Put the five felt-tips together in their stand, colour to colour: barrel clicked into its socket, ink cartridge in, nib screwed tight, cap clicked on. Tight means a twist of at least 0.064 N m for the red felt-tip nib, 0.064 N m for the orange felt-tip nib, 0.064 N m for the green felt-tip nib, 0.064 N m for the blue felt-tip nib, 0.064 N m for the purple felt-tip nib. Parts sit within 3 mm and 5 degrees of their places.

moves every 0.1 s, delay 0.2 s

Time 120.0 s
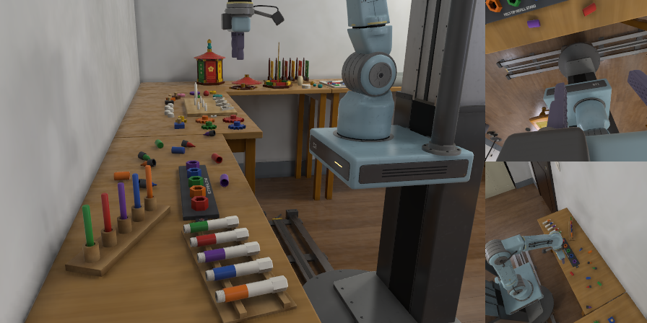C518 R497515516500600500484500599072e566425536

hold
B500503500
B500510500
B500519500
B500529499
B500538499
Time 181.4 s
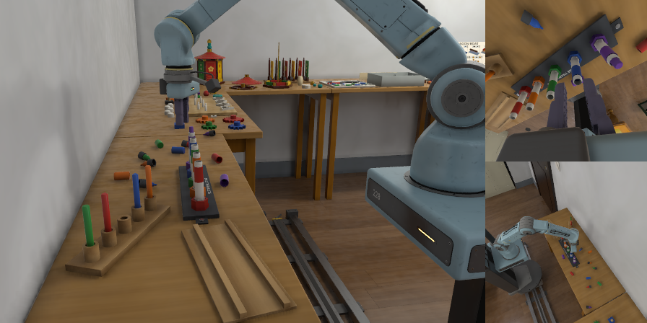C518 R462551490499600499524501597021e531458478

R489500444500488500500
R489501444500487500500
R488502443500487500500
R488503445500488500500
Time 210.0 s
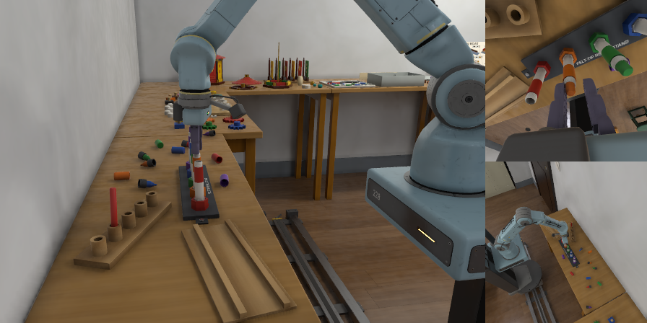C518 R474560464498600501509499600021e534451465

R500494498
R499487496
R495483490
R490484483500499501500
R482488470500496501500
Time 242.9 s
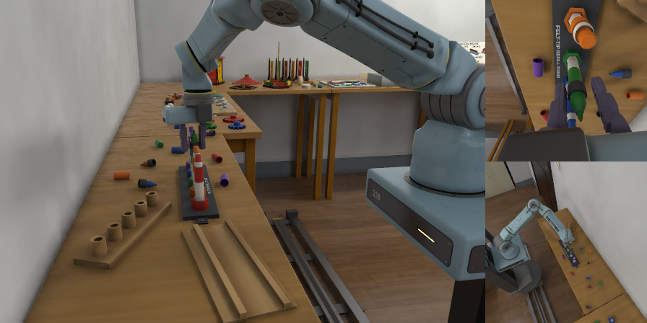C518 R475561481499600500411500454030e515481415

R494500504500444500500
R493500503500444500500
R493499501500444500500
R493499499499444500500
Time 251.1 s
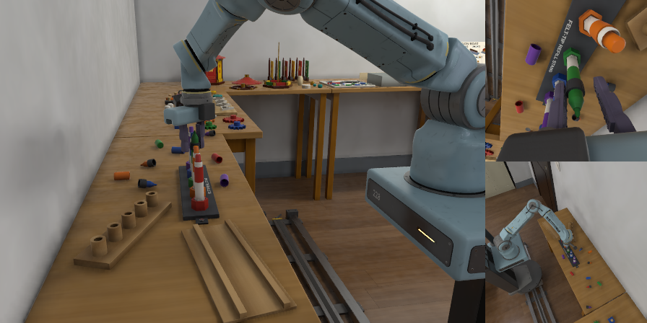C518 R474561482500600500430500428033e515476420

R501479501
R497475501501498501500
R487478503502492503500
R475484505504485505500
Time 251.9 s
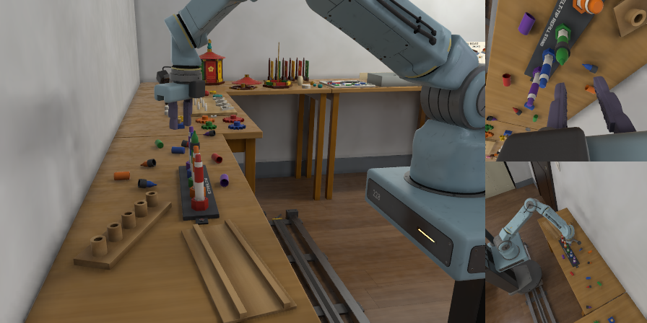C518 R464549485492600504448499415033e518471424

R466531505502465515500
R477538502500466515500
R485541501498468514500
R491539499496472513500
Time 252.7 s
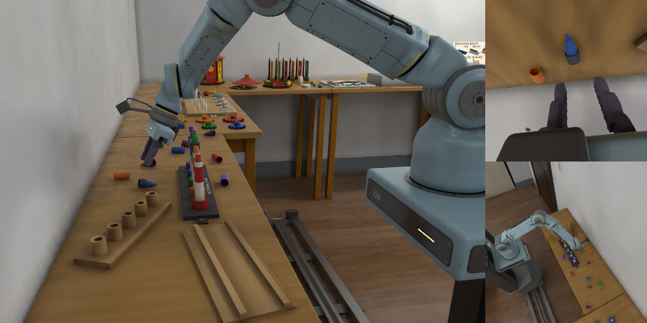C518 R441572488457588482538500408033e512477454

R500501500
hold
hold
hold
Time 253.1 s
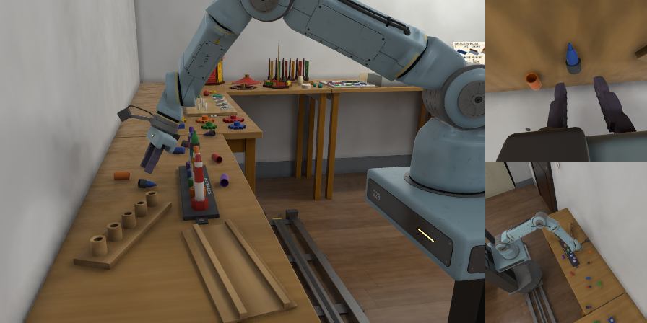C518 R441575488456587480542500409033e511479456

R498509498
R496519496
R495522496
R496519497499500500500e492516498
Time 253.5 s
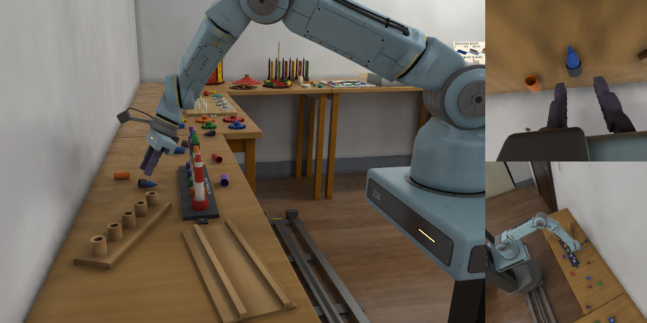C518 R440578487456587480541500409033e510480457

R497513498e495511498
R498506498500500500467
R500502500
hold
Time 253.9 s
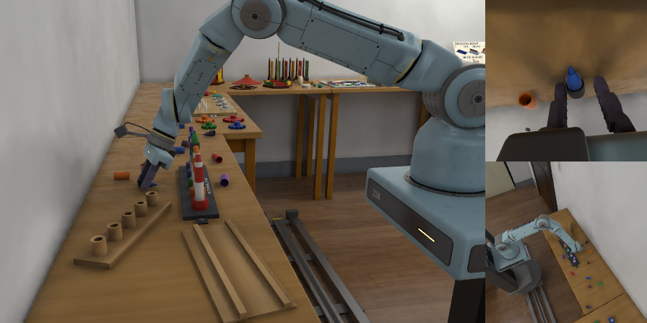C518 R438585486456587479542500409033e507486456

hold
hold
hold
R500498500
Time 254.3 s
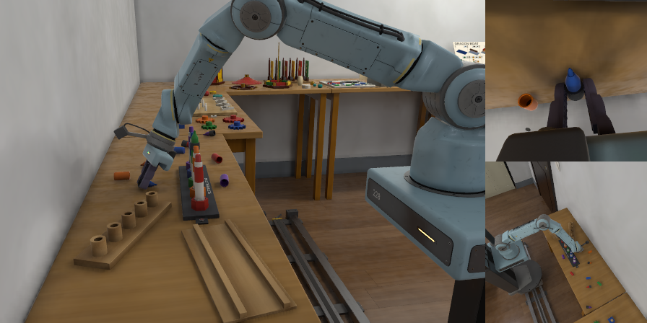C518 R438585486456587480541500409020e507487456

R500492500
R500485500502497499500
R500477500507488498500
R500471499511478497500
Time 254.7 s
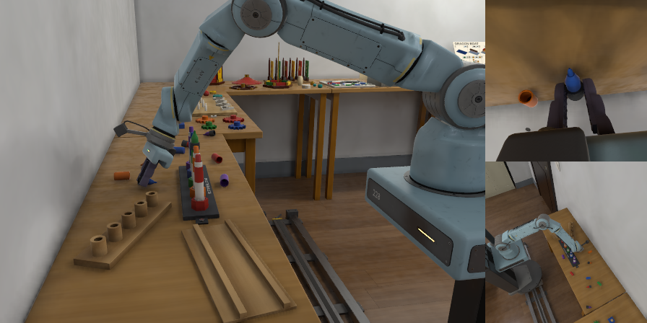C518 R438583486456588480542500409020e508486456

R500468499516471498500
R501470500520467501500
R501471499520465505500
R503472500519466507500
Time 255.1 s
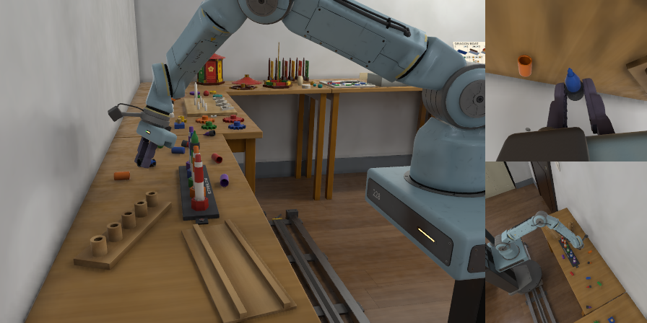C518 R438571486465592484571515431020e510480453

R505472500518467509500
R507472500518468509500
R510473502519471507500
R513476502520473505500
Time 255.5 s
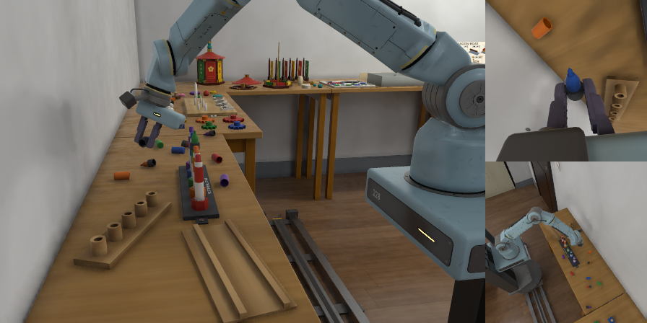C518 R441556486460592493591539489020e519465453

R515480503522475504500
R517483504524477504500
R518487505526479505500
R519489506528480507500
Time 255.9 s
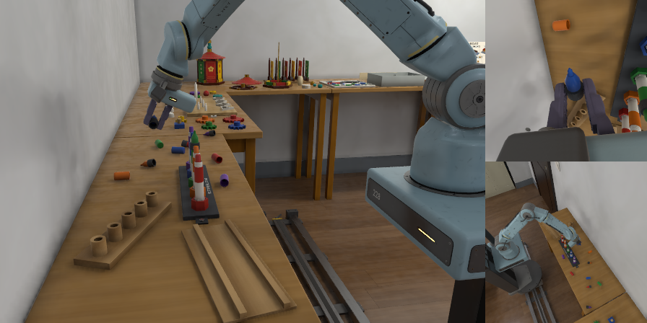C518 R446548487456589505586541532020e526457452

R517494506526482508500
R516496506524484509500
R515497506522485511500e518490534
R514497505520485513500
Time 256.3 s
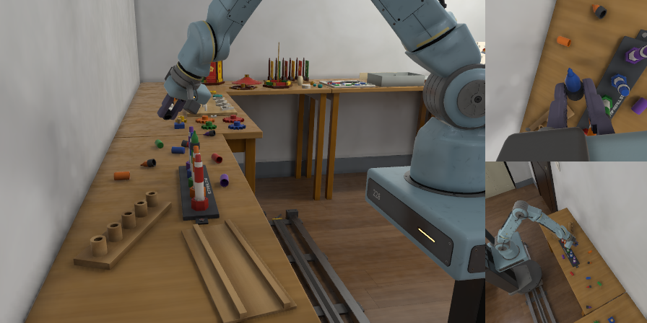C518 R454545489443579524567527569020e536448454

R512499504517485513500
R512501505516484514500
R513503504515482517500
R514504504514481518500
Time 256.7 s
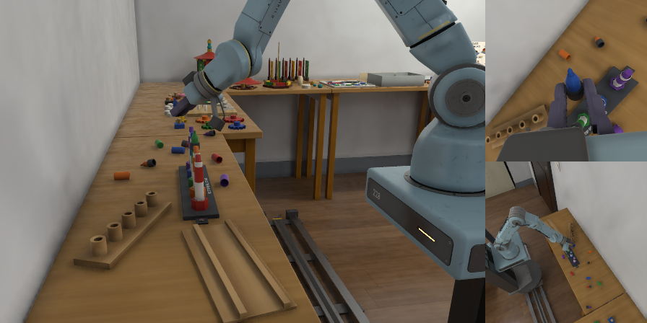C518 R460544491425559529545514588020e542445468

R513509504511482517500
R512515503509484516500
R508518502505489511500
R504518501502494506500
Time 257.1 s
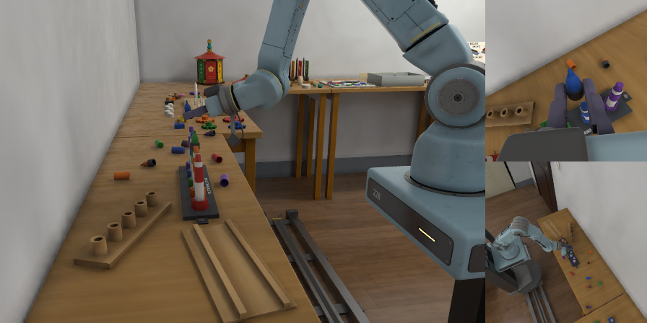C518 R466547493407534515517503598020e542451483

R500512501
hold
hold
hold
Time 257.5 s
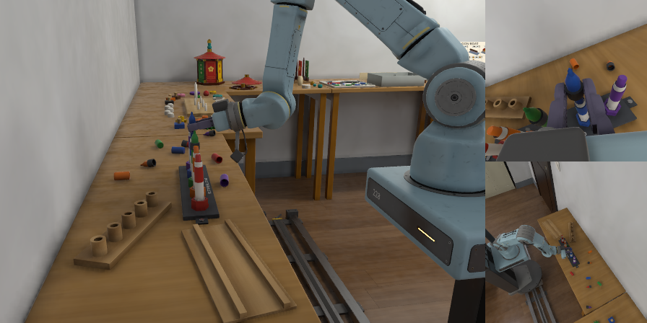C518 R468553493404526508509501600020e538461493

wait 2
R500501500501500500500
R501502501502500500500
R501503501502500500500
R501504501
R500506501
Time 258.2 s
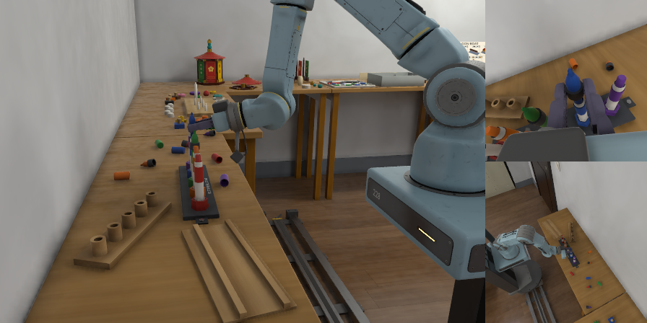C518 R468553493404526509509499600020e537462493

R500506501
R500506500
R500505500
R500506500
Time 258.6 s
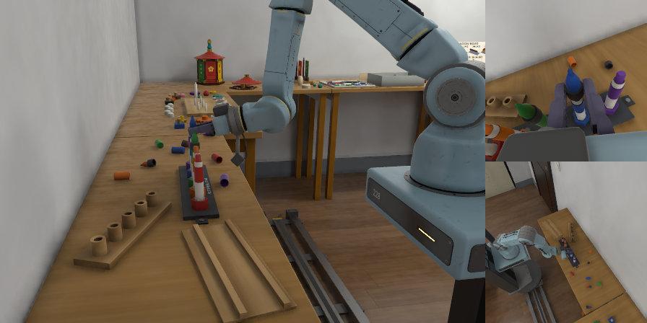C518 R468555493404526509509498600020e536463494

R500506500
R500506500
R500505500
R500505500
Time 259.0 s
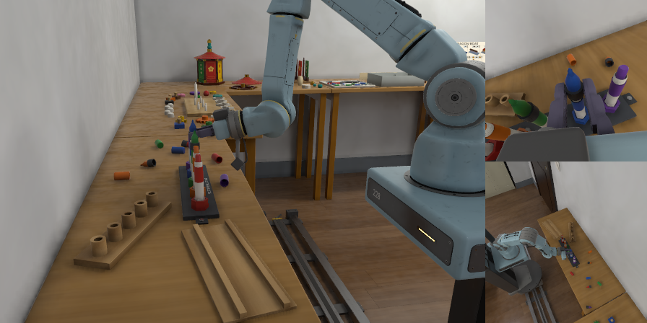C518 R468558493404526509509498600020e534466495

hold
hold
R500502500
R500501500500500499511
hold
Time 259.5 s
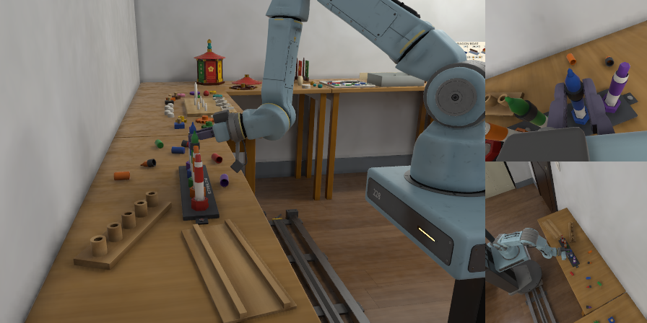C518 R468559493404525509509498600020e534467496

hold
hold
hold
R500500499500500497500
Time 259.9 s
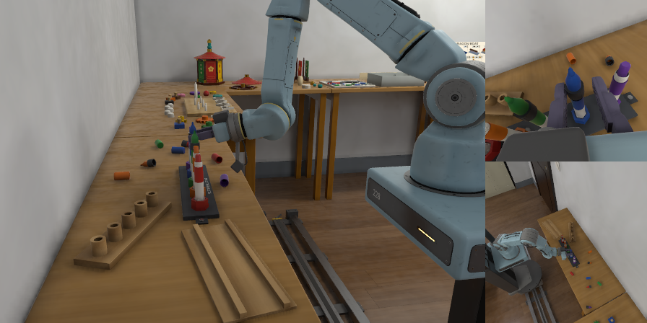C518 R468559493404526509509498600031e534467495

R500500497499498493500
R501500496499492487500
R502500498500486482500
R503500500502484483500e518482498
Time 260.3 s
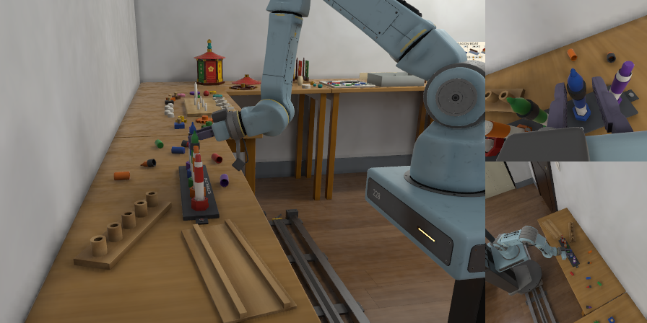C518 R468559492406533506506498600031e534464494

R503501500502484487500
R503501500502485490500
R502500500503485491500
R502500500503485491500
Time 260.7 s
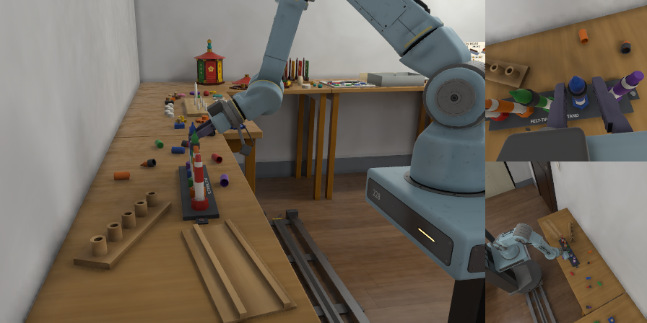C518 R469560492417554484480498598031e542457493

R503500501503485490500e505498503
R502500500504484490500e498497493
R502501500505483491500e490498484
R502501500506483491500e485499479
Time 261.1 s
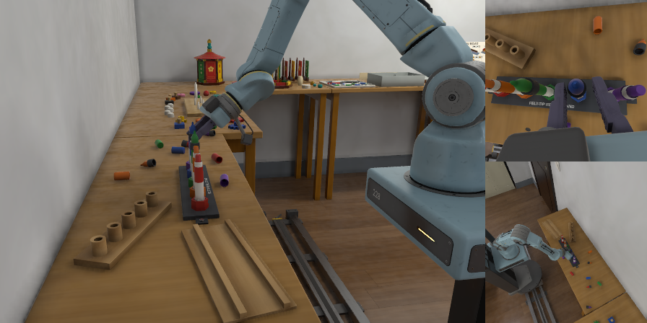C518 R470559492429565471461498592031e544456494

R503501500506483491500e484500477
R504501501507480490500e482503477
R504501501511474488500
R503501502515470487500
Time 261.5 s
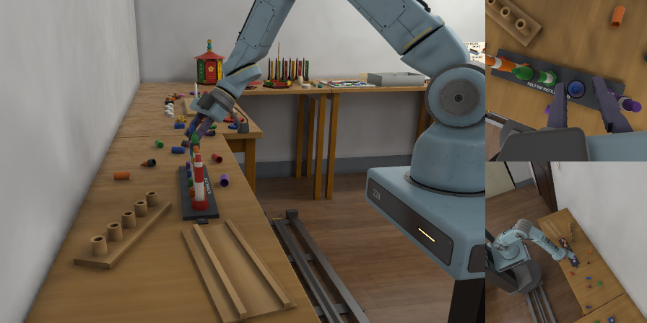C518 R471560492448576461438498578031e539455486

R503501503518466487500
R503502505522461488500
R503501505525459492500
R502501505525460496500
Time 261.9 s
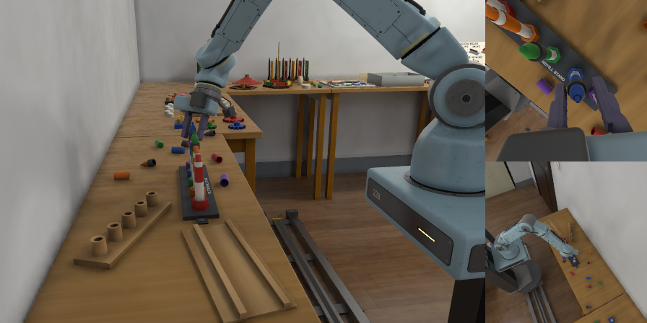C518 R472560494484592465408499540031e530458476

R500500505521464499500
R499500504516469501500
R499500503510477502500e498499481
R500501501504484501500e496502485
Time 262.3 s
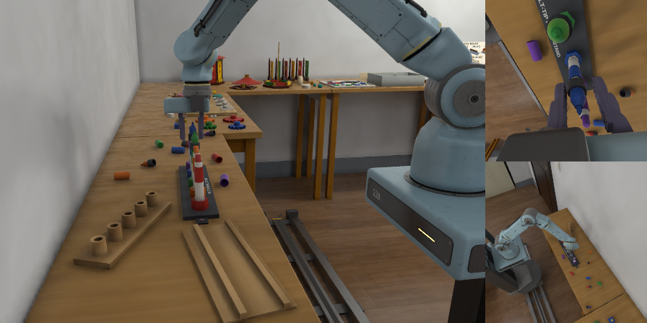C518 R473560496501600494401500484031e525459462

R500501500501491500500
hold
hold
hold
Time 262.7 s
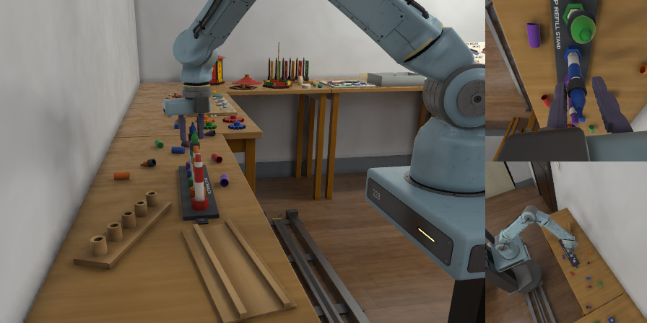C518 R473560497500600501407501463031e524459456

R498500499
R497500498499500501469
hold
hold
hold
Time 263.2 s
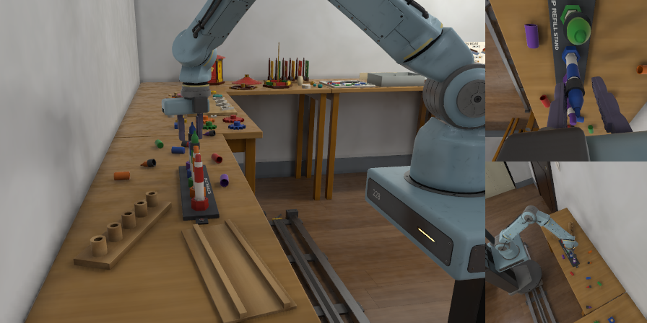C518 R472560496500600500407499464022e524459457

hold
hold
R500500500500502500500
R501500499500512500500
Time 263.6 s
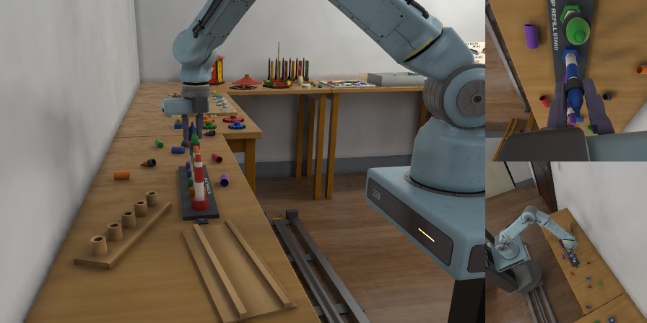C518 R472560496499600500407499464020e524459457

R501500498500525500500
R501500496500538499500
R500501495499547499500
R499501495499552500500
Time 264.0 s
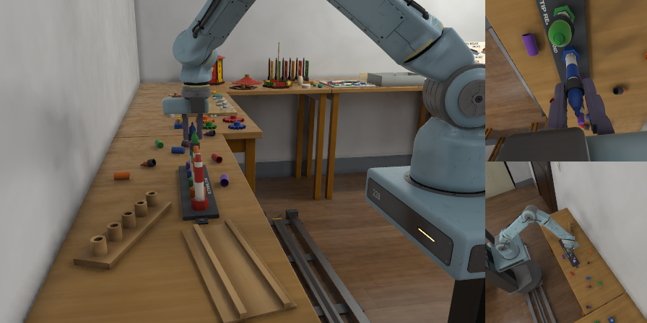C518 R472560495499600500401499489020e523460455

R498501495500552500500e494507485
R498501496500552499500e494507487
R497501496499552500500
R497501497499552500500
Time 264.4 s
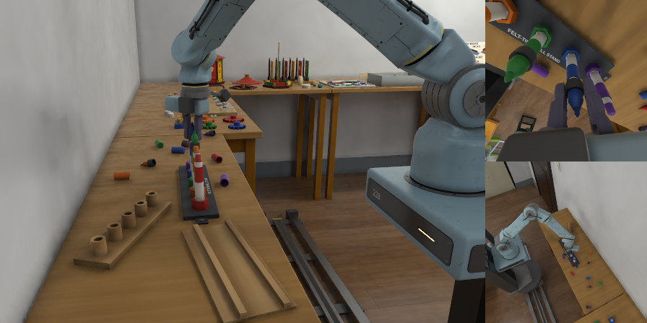C518 R472560493500600500428500569020e520463446

R496501498499551499500
R496502499499549499500
R496502499499549500500
R497502499499538500500e493513488
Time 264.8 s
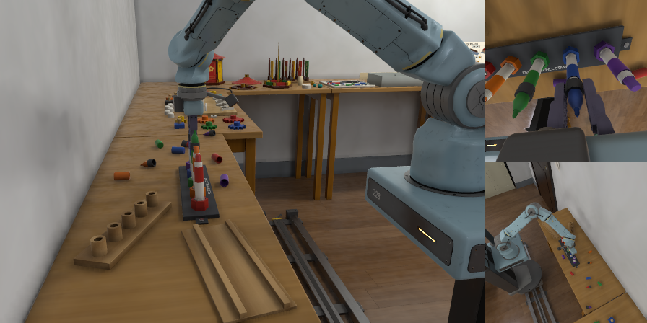C518 R470560493500600500496500600020e517467440

R498502499499522499510
R499502499499510499500
hold
R501500501500501500500
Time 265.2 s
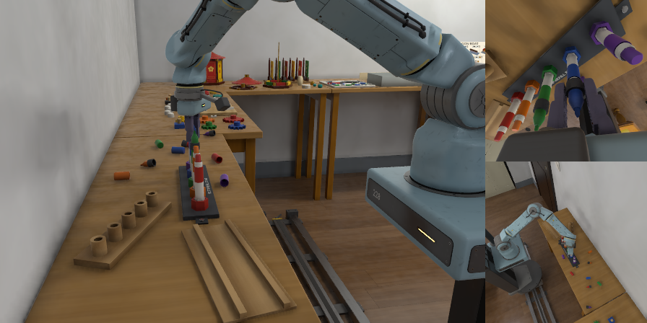C518 R469560492500600500534500594024e515471437

R500500500500499500500
R501499498500488500500
R502499497500474500500
R504499497500462500500e507488508
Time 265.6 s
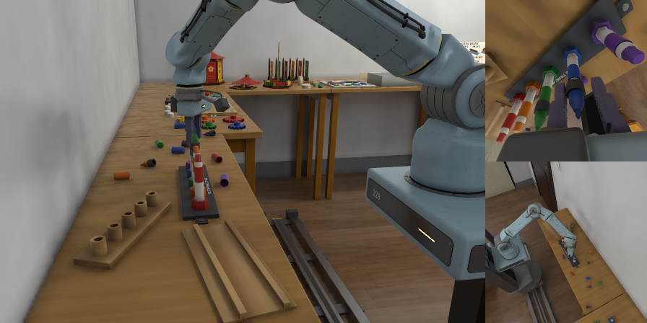C518 R469560492500600500533500594030e515471437

R505500499500455500500e508486512
R505499501500451501500
R505500502500450500500
R505500503500450500500
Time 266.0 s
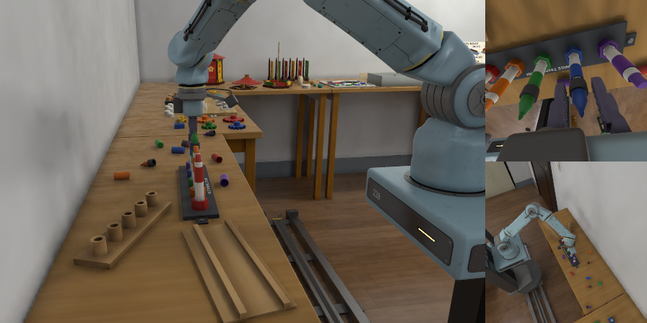C518 R471560492500600500475500597030e517467440

R505500505500449501500
R504500505500448501500
R502499506501447500500e507492518
R501500507501446500500
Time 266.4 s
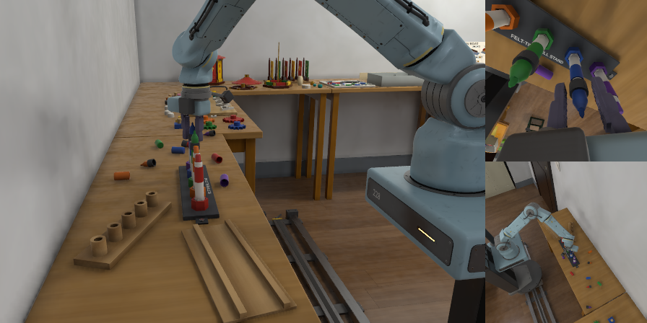C518 R473560493500600499415500553030e520463445

R500499507500445500500
R499500506500445500500
R497500506500444500500
R496500506500444501500e505497522
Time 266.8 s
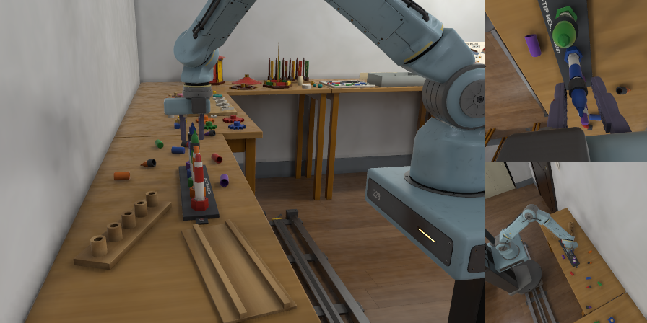C518 R473560496500600500403500474030e523460452

R494500505500444501500e506497522
R494499504500443500500e505499521
R493500502501443500500e504501519
R493500501501442500500
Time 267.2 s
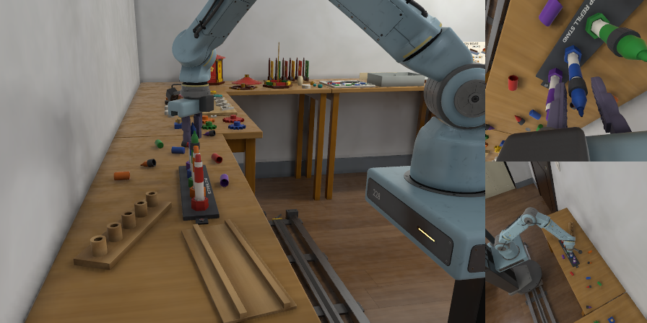C518 R471560498500600500456499410030e525459461

R493500499500444500500
R493500497500444500500
R495500497500445500500
R496499496500449500500
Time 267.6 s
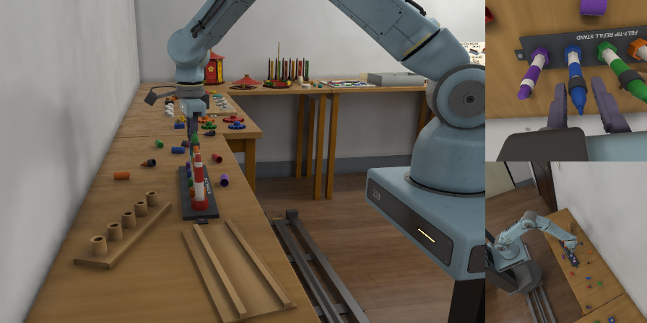C518 R468560498500600500540500408030e526460468

R496500495501450500500
R497500494501451500500
R498500493500450500500
R500500494500451500500
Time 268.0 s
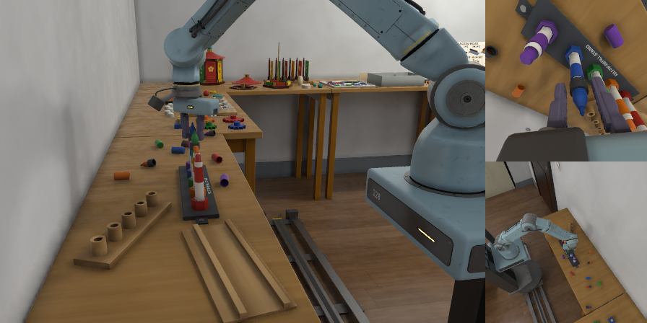C518 R466560496500600500593500463030e527460473

R501500494501451500500
R503500496501461500500
R505500499500472500470
R504500500500485500500
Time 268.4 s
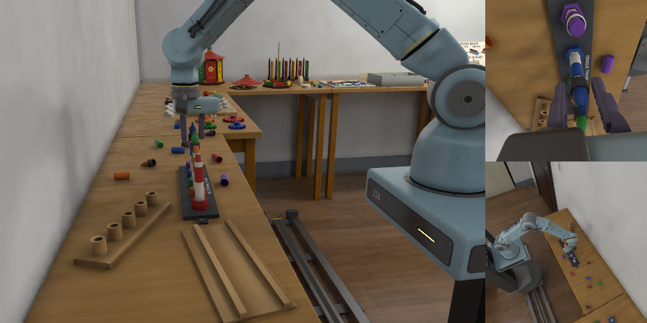C518 R467560494500600500592500539030e527459471

R501500500
hold
hold
hold
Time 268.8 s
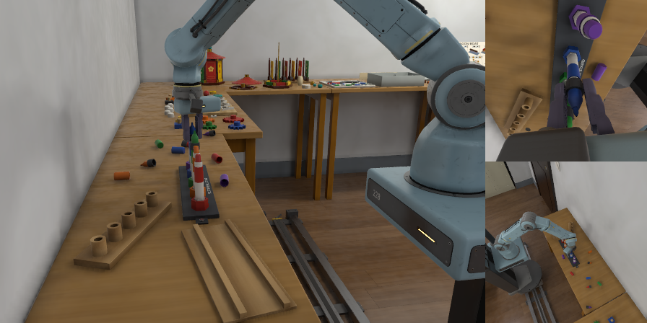C518 R468560494500600500586500551020e528459471

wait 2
R500501501500512500500e494501486
R499502502500527500500e490503475
R499502503500540500500
R500502504499549500500
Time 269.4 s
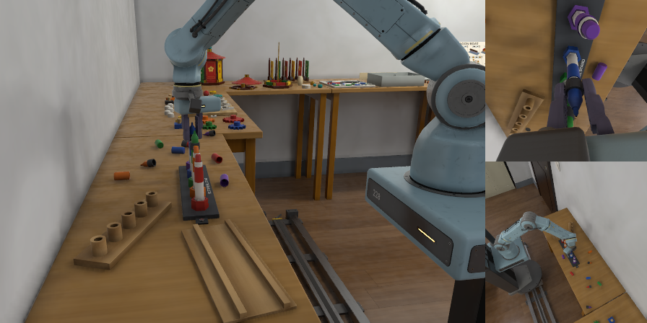C518 R468560494500600499589500545019e527459469

R501502504499553500500
R501502504499555499500
R502502504499555499500
R503502503499555500500
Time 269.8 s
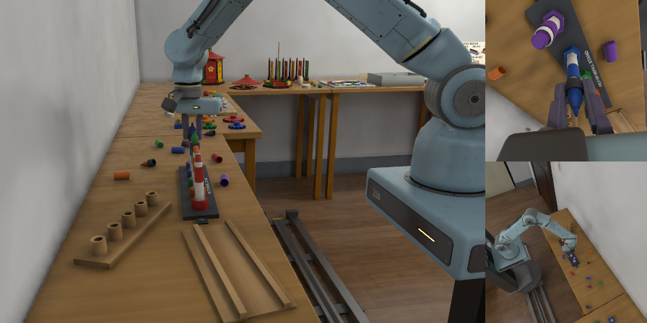C518 R467560496499600500598501478019e524461460

R504502502499555500500
R505502502499555499500
R505502501499555499500
R505502500499554500500
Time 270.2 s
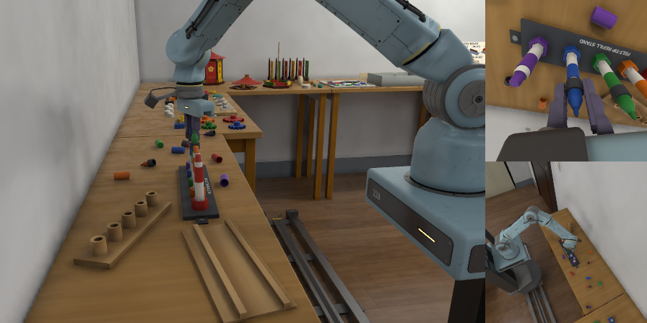C518 R468560497499600500551500414019e521463454

R505502498499551500500
R505502498499547500500e498503492
R504502497499548500500e499501494
R504502496499551500500e498502492
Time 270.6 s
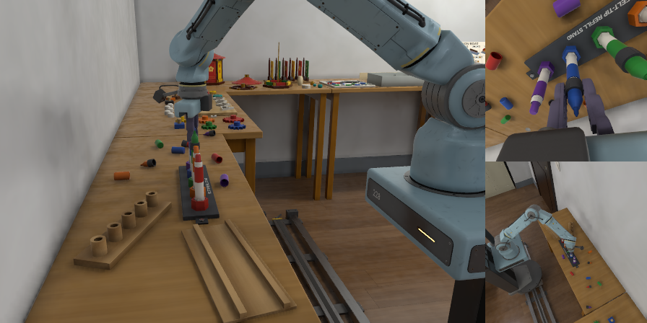C518 R470560498499600500473500404019e519465448

R503502495499552499500
R503503495499553500500
R502503495499552500500
R501503494499552500500
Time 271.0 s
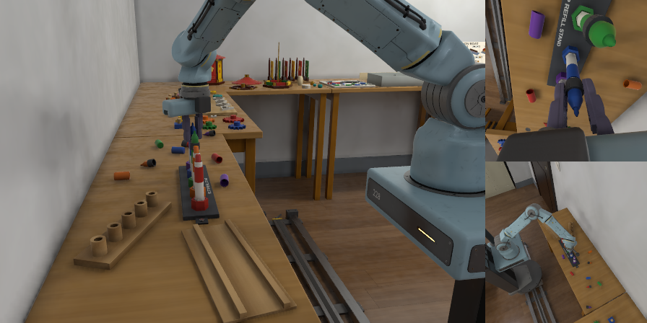C518 R472560496500600500414500448019e518466444

R500503494499551500500
R499503495499550500500
R498503495499549500500
R497503496499550499500
